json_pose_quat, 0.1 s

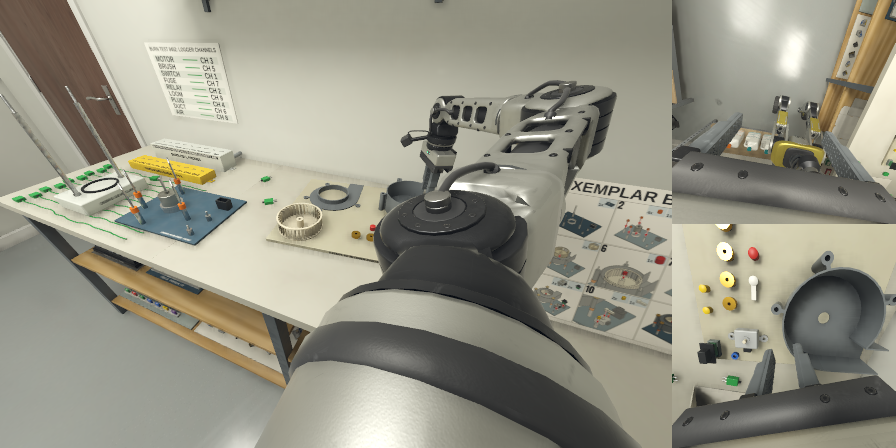R 79 -743 143, 0 0 -100, 44 -90 0, 26. L 299 164 442, 0 0 -100, 0 -100 0, 110. Base. Head -66 38. Camera 75 -79 486, 32 -72 -61, -91 -41 0
{"right": {"position": [0.079, -0.743, 0.143], "rotation": [0.002, -0.974, -0.227, -0.001], "gripper": 0.026}, "left": {"position": [0.299, 0.164, 0.442], "rotation": [0.000, 1.000, 0.000, 0.000], "gripper": 0.110}, "base": [0.000, 0.000, 0.000], "head": [-1.153, 0.662]}

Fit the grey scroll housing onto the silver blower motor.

{"right": {"position": [0.077, -0.744, 0.114], "rotation": [0.001, -0.973, -0.229, -0.001], "gripper": 0.019}, "head": [-1.152, 0.662]}
